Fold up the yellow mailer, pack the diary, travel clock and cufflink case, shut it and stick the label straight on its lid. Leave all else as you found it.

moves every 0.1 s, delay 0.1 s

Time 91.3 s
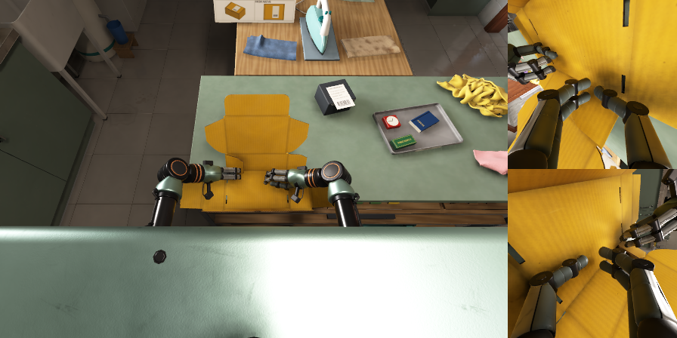C566 R515683321425563517439423519016t500485644i512517647m488518647e560622236 L483682328569567527428565525004t500511645i512490647m488490647e443622236 E500566

L480497488491500500500
L471499489485500500500
L467500493482500500500
L469494489488500500500m500501500
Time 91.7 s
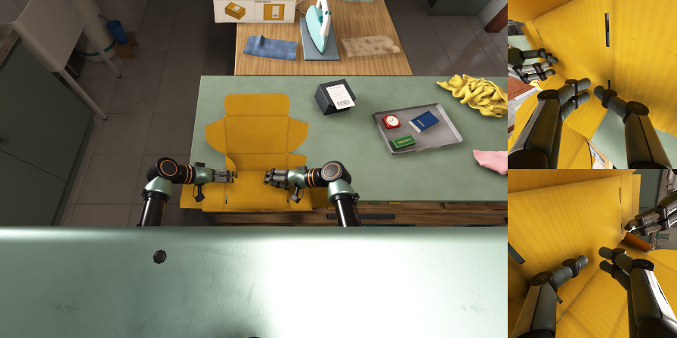C566 R515683321425563517439423519016t500485644i512517647m488518647e560622236 L473681323570570516428568514004t500511645i512490647m488489647e432622238 E500566

L471488481
L471485472m500501499
L469484465
L470487459
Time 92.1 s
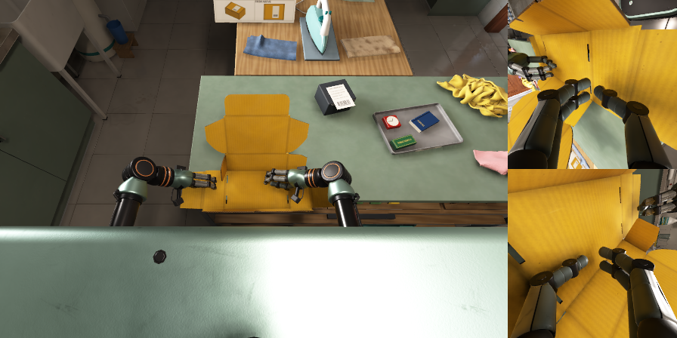C566 R515683321425563517439423519016t500485644i512517647m488518647e560622236 L459675312569571511428569509004t500511645i512490647m488490647e415617227 E500566

L475493456502500500500
L485501452505500501500
L497509452506500502500
L512515466506500502500
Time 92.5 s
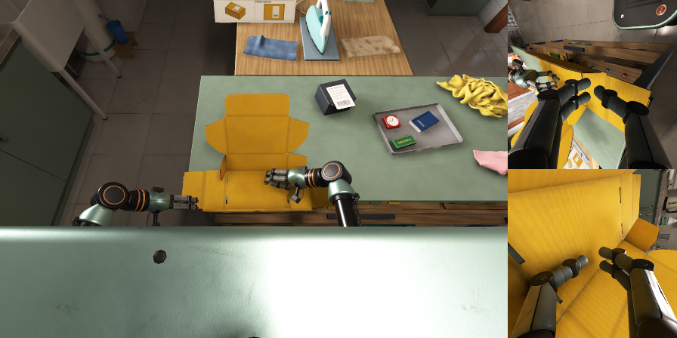C566 R516683321425564517439423519016t500485644i512517647m488518647e560622236 L450674292568571514427567512004t500511645i512490647m488490646e401603208 E500566

L524517484506500501500
L526515497504500501500
L522510506502500501500
L510502521499500501500
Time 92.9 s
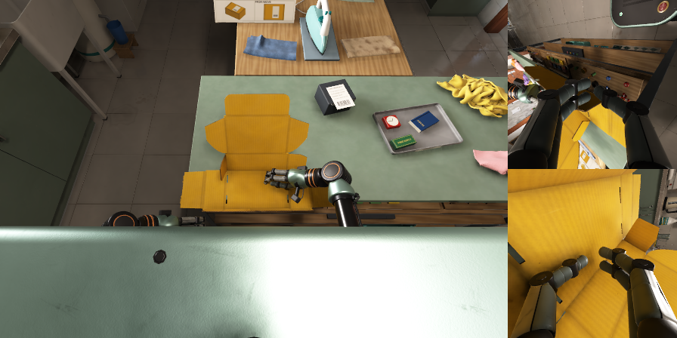C566 R515683321424563517439423518016t500485644i512517647m488518647e560622236 L458680285567571520426565517004t500511645i512490647m488490646e413607202 E500566

L501497533497500501500
L499499536495500500500
L502503534494500500500
L509503532493500500500
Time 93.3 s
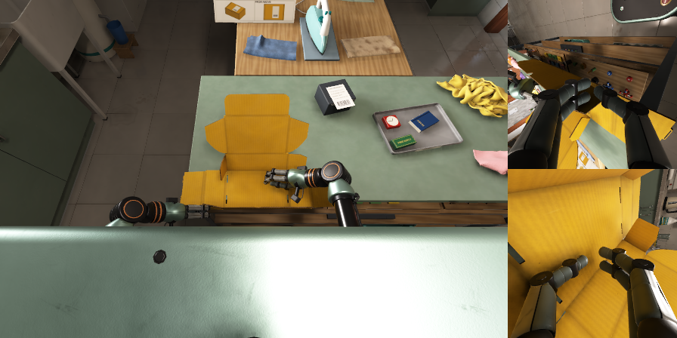C566 R516683321425564517439423519016t500485644i512517647m488518647e560622236 L459680297567572517426566514004t500511645i512490647m488490646e417614214 E500566

L517501532491500500500
L525501527489500499500m500500501
L530501520489500497500
L521501511493500498500
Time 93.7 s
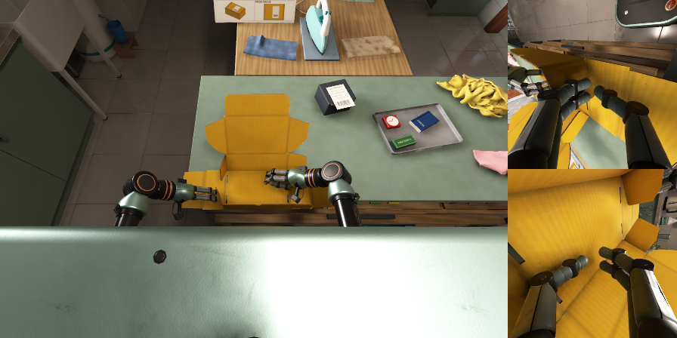C566 R516683321425564517439423519016t500485644i512517647m488518647e560622236 L467681308569572507427569505004t500511645i512490647m488491646e428621229 E500566

hold
hold
hold
Lm500500499
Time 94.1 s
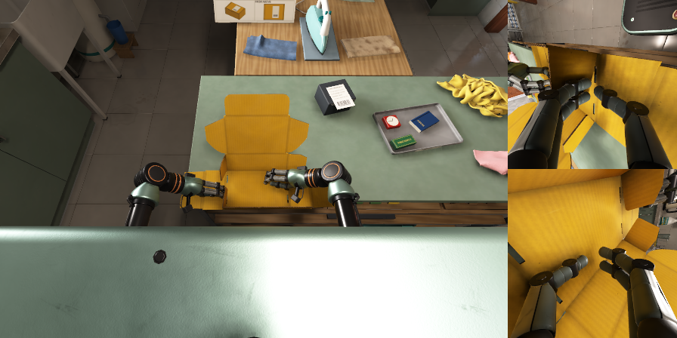C566 R516683321425564517439423519016t500485644i512517647m488518647e560622236 L470681310570572504428570502004t500511645i512490647m488490647e430621231 E500566

hold
L508501503497500500500i500499500
L517503506492499500500
L524503505488499500500
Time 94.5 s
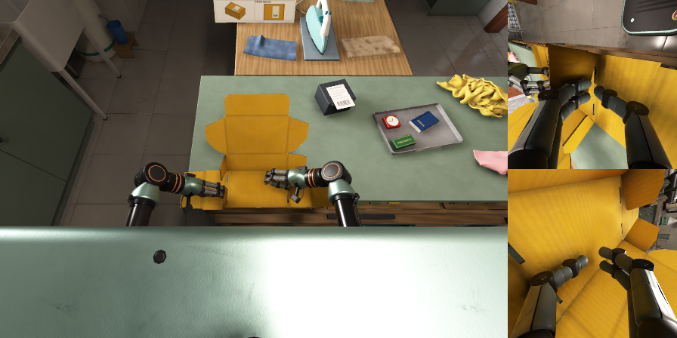C566 R516683321425564517439423519016t500485644i512517647m488518647e560622236 L472681310570572502428570500003t500511645i512491647m488490646e433622233 E500566

L526502499488500500500i500499500
L524501493490500501500
L520501489493500501500i500498500
L514501491496500500500
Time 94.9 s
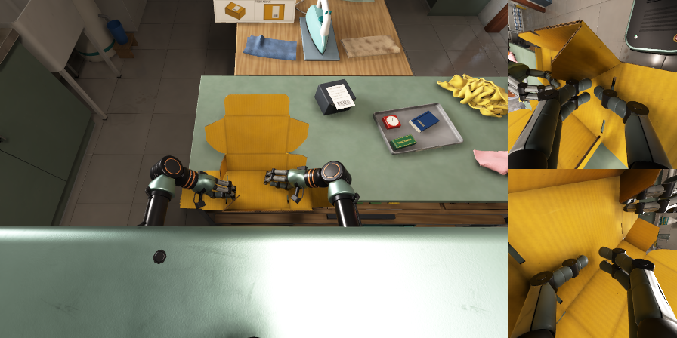C566 R515683321425563517439423519016t500485644i512517647m488518647e560622236 L481682308570571491428569489003t500511645i512491646m488490646e442622236 E500566

L507501497
Li500498501
hold
L496500506502500500500
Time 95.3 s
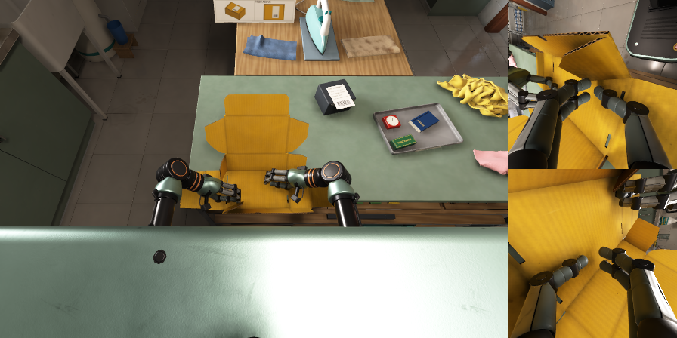C566 R515683321425563517439423519016t500485644i512517647m488518647e560622236 L484682306570571490428569487004t500511645i512490646m488490646e443622235 E500566

L486499513505500500500
L475498514510500500500
L468498508515500501500
L473498502514500501500
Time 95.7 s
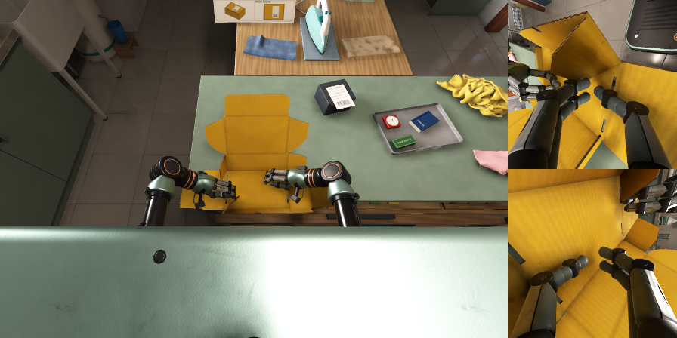C566 R515683321425563517439423519016t500485644i512517647m488518647e560622236 L475681310570572497428570495004t500511645i512489647m488490646e433622233 E500566

L487498501508500500500i500501500
hold
hold
hold
